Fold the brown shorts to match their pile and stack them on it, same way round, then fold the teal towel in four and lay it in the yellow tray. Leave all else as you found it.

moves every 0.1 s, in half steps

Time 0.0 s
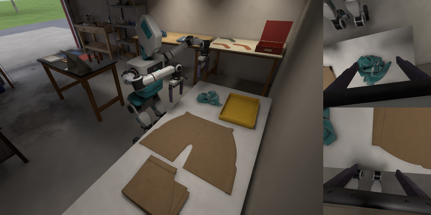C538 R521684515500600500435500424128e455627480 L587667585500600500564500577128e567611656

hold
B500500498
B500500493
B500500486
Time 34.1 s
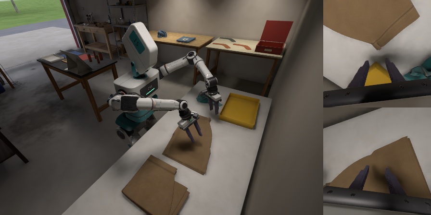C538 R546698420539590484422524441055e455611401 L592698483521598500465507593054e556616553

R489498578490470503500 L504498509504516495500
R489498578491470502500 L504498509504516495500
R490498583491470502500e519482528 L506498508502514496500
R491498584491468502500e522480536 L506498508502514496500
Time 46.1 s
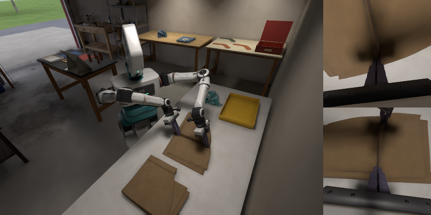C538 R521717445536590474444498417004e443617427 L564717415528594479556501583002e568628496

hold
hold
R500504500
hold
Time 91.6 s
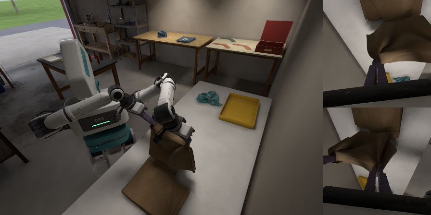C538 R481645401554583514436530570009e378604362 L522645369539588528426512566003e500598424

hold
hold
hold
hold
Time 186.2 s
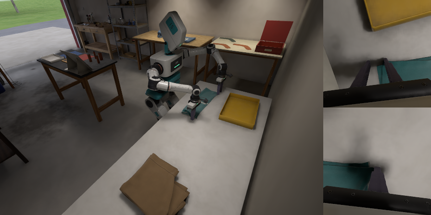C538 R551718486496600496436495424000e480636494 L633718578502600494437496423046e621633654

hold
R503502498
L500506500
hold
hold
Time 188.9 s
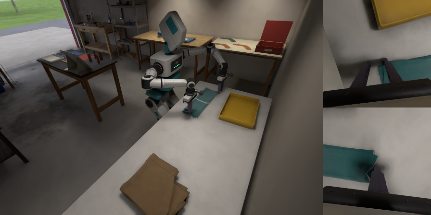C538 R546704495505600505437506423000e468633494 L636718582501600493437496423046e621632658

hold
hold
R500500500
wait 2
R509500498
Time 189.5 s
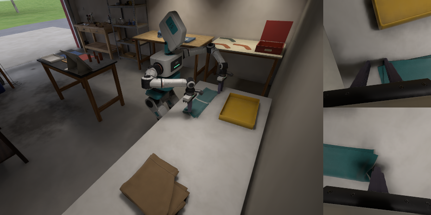C538 R546704495504600505437507423000e468633494 L636718582502600493437496423046e621632658

R520502497
R532504496497500500500
R541506494494500499500
R544508492493500500500
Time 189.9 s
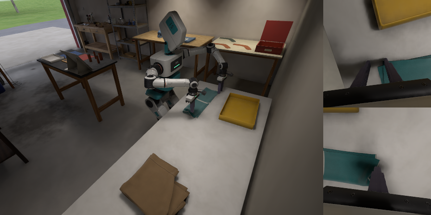C538 R552705494504600503437505423000e475633494 L636718582502600493437496422046e621632658

R544514492493500500500e546492505
R540520493493500500500e542494506
R538524494492500499500
R531532494
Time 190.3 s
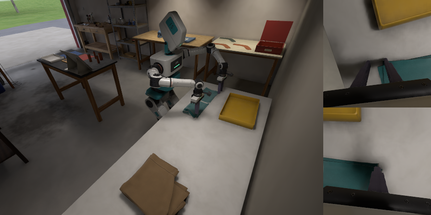C538 R561709492504600498437500422000e484632495 L636718582502600493437496423046e621632658

R522536496
R512536499
R507532500
R503524500
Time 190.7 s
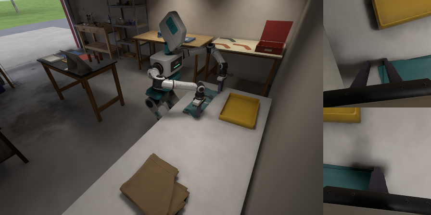C538 R565717492504600497437500422000e488635495 L636718582502600493437496423046e621632658

R500516500
hold
hold
L504506505
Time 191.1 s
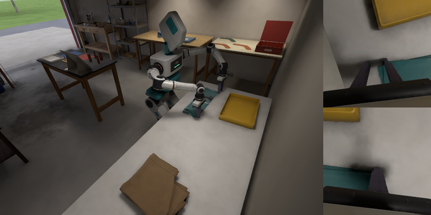C538 R565718492504600497437500422000e488636495 L636718582502600493437496423046e621632658

L506506511
L509506516
L512506519
L513504518
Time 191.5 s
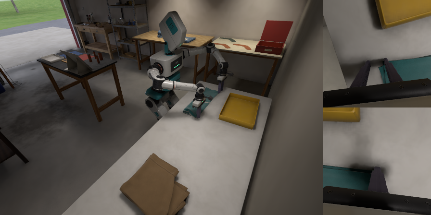C538 R565718492504600497437500422000e488636495 L638718585501600493437495423046e621632660

L512504516
L510504513
L504504509
L502504506
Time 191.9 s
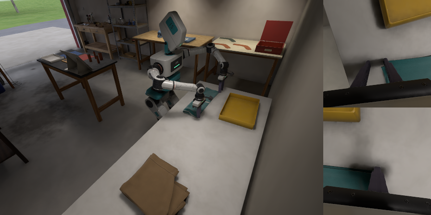C538 R565718492504600497437500422000e488636495 L639718587502600493437496423046e622633662

hold
hold
R498494501
R500484503 L502504503
R500470507
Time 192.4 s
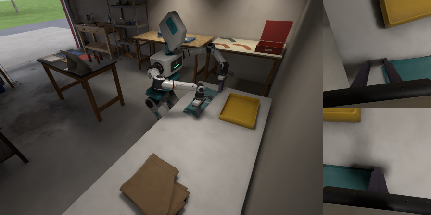C538 R565716492504600497437500422000e488635495 L639718587502600493437496423046e622633662

R500462517501500502500
R497468532502500503500
R497480545502500503500
R495488546502500503500
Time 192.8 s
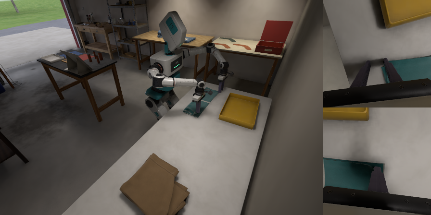C538 R564710500503600498437500422000e488632495 L639718587501600493437496423046e622633662

R493490548502500503500e506482505
R493494550502500503500e509484506
R493498550502500503500
R492502549
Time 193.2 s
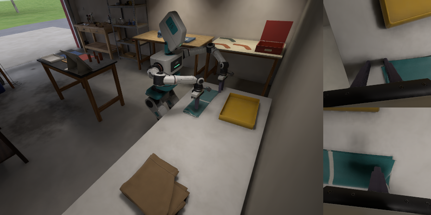C538 R563709511500600499437500423000e490630496 L639718587501600493437496423046e622633662

R491506547501500502500
R491510547
R490516543
R483524530
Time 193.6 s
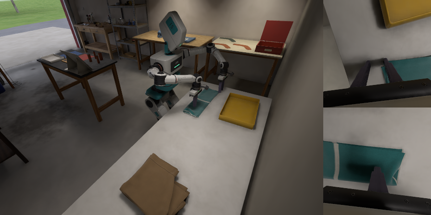C538 R561711520500600499437500422000e491630496 L639718587501600493437496423046e622633662

R476530515
R474526495
R472518476
R471510465
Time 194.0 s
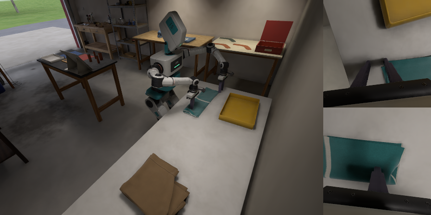C538 R555716518500600500437500422000e486632495 L639718587501600493437496423046e622633662

R471504462
R470500460
R470500460e459502496
R470500460e463502498
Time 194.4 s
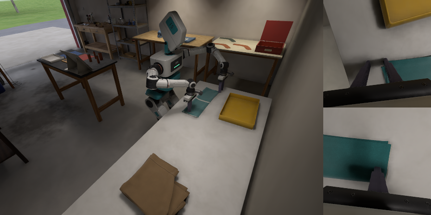C538 R548717510500600500437500422000e477634494 L639718587501600493437496423046e622632662

R471498462e464500499
R471496462e462506499
R470492467e460504500
R473480481498500494500
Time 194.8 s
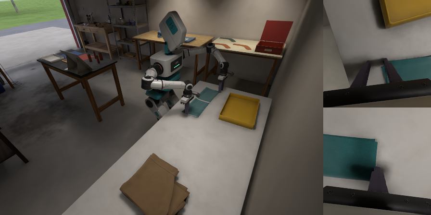C538 R541715503501600500437501422000e468635494 L639718587501600493437496423046e622633662

R478468494498498487500
R485466504496498485500
R490470510496500485500
R494478509498500487500
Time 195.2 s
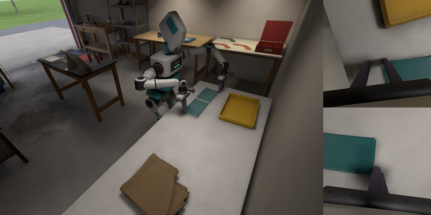C538 R538708504513599497438506422000e456636495 L639718587501600493437496423046e622633662

R496486505498500491500
R498494504
hold
R500500500
hold
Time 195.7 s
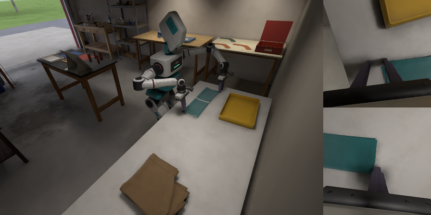C538 R537707504515599497438507422000e453637496 L639718587501600493437496423046e622633662

R500500500500500500540 L501502502502500499504
R500498503500500497540 L500488503
R501498504501500494540 L497470502
R499498508501498494540 L487448492503496500500
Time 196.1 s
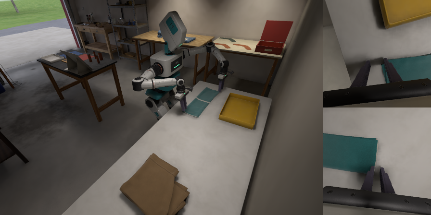C538 R537706505518598497438509422030e451638497 L639714587502600494437497422050e621631662

R498498511501498494531 L477438480507490502500
R500498510502498493500 L466442465510488503500
R502500509502498493500 L456456455508488504500
R502500509 L451474455506482501500
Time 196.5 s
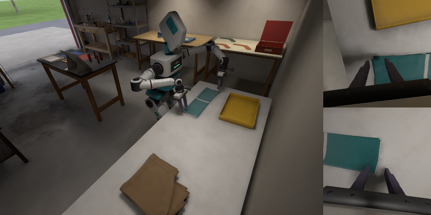C538 R537706507522598498440512421050e448639497 L630702579500600500445500417050e619625654

R502500509500500497500 L449488459504474499500e483476450
R500500510500498497500 L445494461504470499500e482480453
R500500510 L441494462504470499500
R502500509 L433496465504470499500
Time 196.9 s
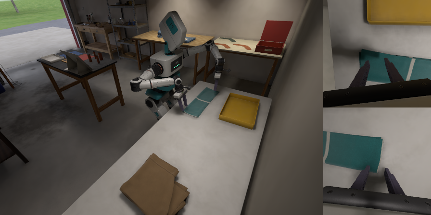C538 R538706509523597498441513420050e448639498 L618701571501600503465504406050e615621644

R502500506500500497500 L431498469504470499500
R501500504 L437498473504474499500
R501500504 L445498477503480498500
R501500504500498500500 L458500484502486499500
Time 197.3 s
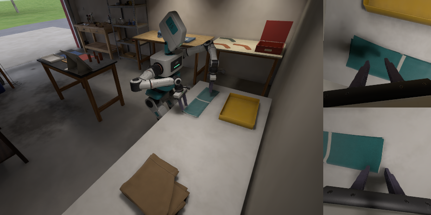C538 R538706510525597498441514420050e447639498 L604700566502600507482507402050e610619635

L473500491501490502500
L488500497
L496500498
L500500500500500500500
hold
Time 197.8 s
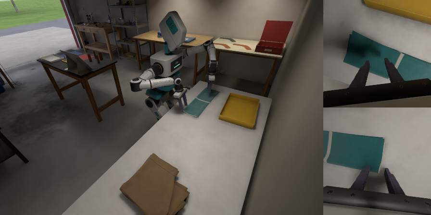C538 R538706511525597499442514420050e447639498 L602700565501600507486507401050e609618633

R501500502
B500500499
R501500502 L499500498 B501500497
R501502502 L498500497 B501500496
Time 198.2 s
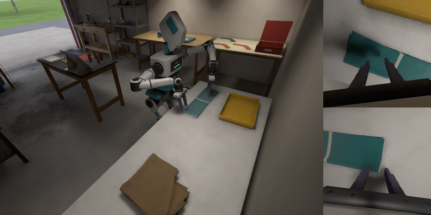C538 R538706510525597498441514420050e447639498 L602700564501600507485507401050e609618633

R502502503500498500500 L498500494500502500500 B502500494
R505500506 L496500495 B502500492
R506500508500498500500 L495500494 B502500490
R508500507500496500500 L495502494500502500500 B503500489
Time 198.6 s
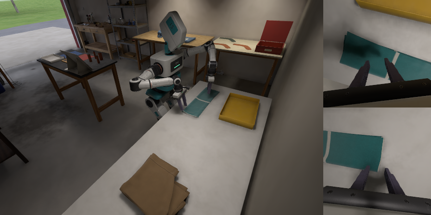C538 R536706510525597498440514421050e446639498 L600700560501600507482507402050e609618628

R509500508 L496500495 B503500487
R513500510500496500500 L498500494 B504500486
R512500513500494500500 L498500494500502500500 B504500484
R515500514500494500500 L496500495 B504500483
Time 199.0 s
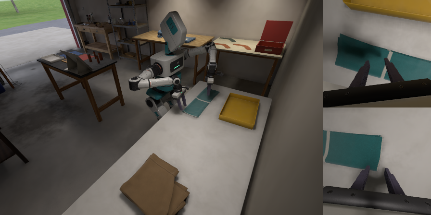C538 R535706510524597498440513421050e445638498 L597701553502600507476507403050e610619621

R517500512500494500500 L496500495 B505500481
R518500514500494500500 B505500480
R522500516502492499500 L498500497500502500500 B505500480
R523500517502492499500 L498500497 B505500479
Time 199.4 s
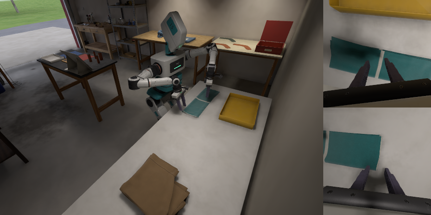C538 R535706510525597498439514422050e444636499 L594700545502600507469507405050e610619613

R523500517500492500500 L498500497 B506500478
R523500517500492500500e528484494 L498502497 B506500477
R524500519500492500500 L498500497 B506500477
R526500521500490500500 B506499476
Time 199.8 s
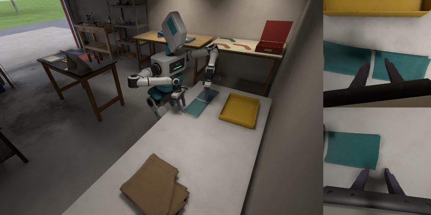C538 R534706510524597498439514422050e444633500 L589700537503600507462507408050e611619603

R527500519500490500500 L499500498 B506499476
R527500519500490500500 B506500476
R528500521500490500500 B506500476
R531500521499490498500 B506500476
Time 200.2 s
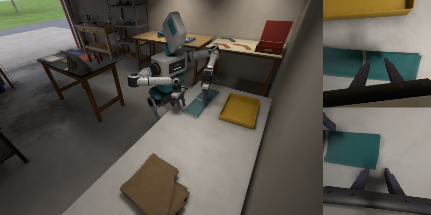C538 R534706510524597498439513422050e444632500 L584701528503600507456507411050e611619593

R529500518500492497500 B506500476
R527500519502492499500 L501500502 B506500477
R527500519500490500500 B506500478
R527500519500490500500 L503500500 B505500479
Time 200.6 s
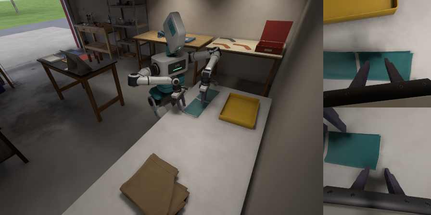C538 R534706510525597498439514422050e444631500 L580701521504600506449507414050e610619584

R526498518500492500500e532488496 B505500479
R526498518500492500500e529488495 L501500502 B505500480
R525500516500492500500e529492495 L502500503 B505500481
R525502516500492500500 L504500502 B505500483
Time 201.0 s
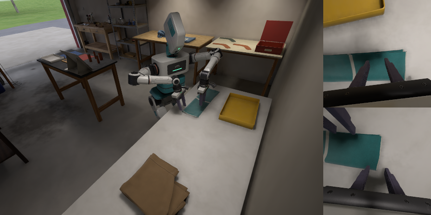C538 R535706510524597498439513422050e445629501 L575701516504600506444507417050e610619576

R524500515500492500500 L504500502 B504500484
R522500513500492500500 L504500502500498500500 B504500485
R518500511500494500500 L502500503 B503500486
R517500510502494499500 L504500502 B503500488
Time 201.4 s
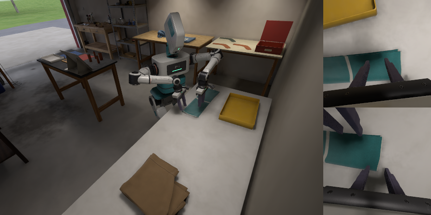C538 R536706510524597498440513421050e446628501 L572701512504600506441507419050e609619570

R516500511502494499500 L505500504500498500500 B502500490
R516500511500496500500 L505500504 B502500492
R514500509499496498500 L505500504 B502500494
R512500506499496498500 L505500504 B502500495
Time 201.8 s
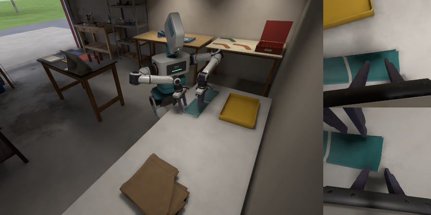C538 R537706511525597498441514421050e447628502 L572701510504600506440507420050e609619568

R508500504500496500500 L505500504500498500500 B501500497
R507498502 L505500504
R506500501 L505500504500498500500
R503500500 L504500502
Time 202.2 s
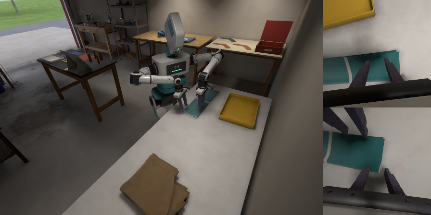C538 R538706511525597499442514420050e448628501 L572701511504600506441507419050e610619568

R503500500
L501500502
hold
hold
hold
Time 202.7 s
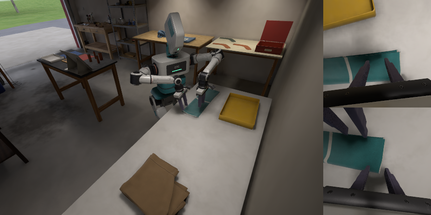C538 R538706511525597499441514420050e448628501 L573701511504600506441507419050e611619568

L495500494
R500500500502500499500 L486500485502500499500
L479504476503500498500
R500502500503500498500 L473506468505500496500
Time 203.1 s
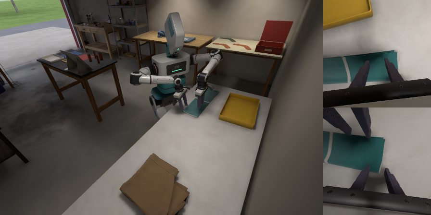C538 R538706511525597499442515420050e448628501 L570701508505600507441509419050e607620565

R500502500503500498500 L472508466505500496500
R500504500503500498500 L472510466505500496500
R498504501503500498500 L475514467506500495500
R498506501503500498500 L476520468506500495500
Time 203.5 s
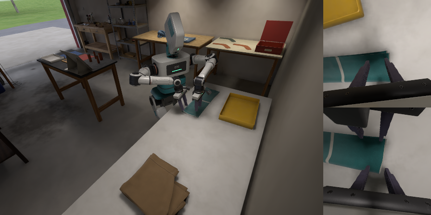C538 R538707511527596502442518421050e446630501 L564703501508599512442515420050e594625557

R500510500505500496500 L478526471506500495500
R500514500505500496500 L482532476505500494500
R500522500503500498500 L486538485505502494500
R498528501503500498500 L492542493505502496500
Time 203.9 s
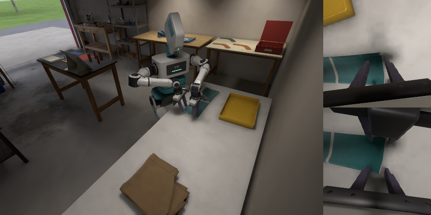C538 R538710511529595504442521421050e445632501 L560710496512598517442521421050e581634552

R501532502 L498540497
R500532500 L502532499
R500524500 L502522499499500498500
R500516500 L500516500
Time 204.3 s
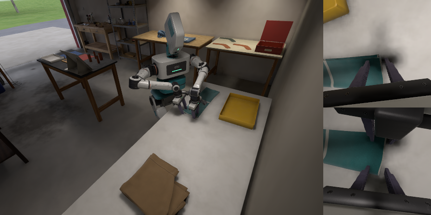C538 R538716511530595505442523421050e445636500 L560717496513597518442523422050e580638551

hold
hold
R504508505498500504487 L504510505497500502487
R507510510494500505500 L506510511494500505500
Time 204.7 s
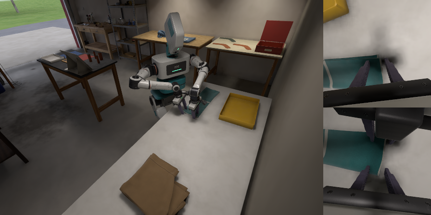C538 R538717511529596504442521421050e446636500 L560717496513598516442521421050e582637552

R507510510495500504500 L506510511496500505500
hold
hold
hold
